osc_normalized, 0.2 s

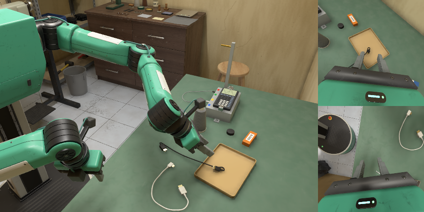R 625 -38 933, -12 30 -95, 85 53 6, 40. L 825 264 934, 45 51 -73, 75 -66 0, 40. Camera 1063 -295 1501, -50 65 -57, 79 61 0

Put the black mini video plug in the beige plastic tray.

done
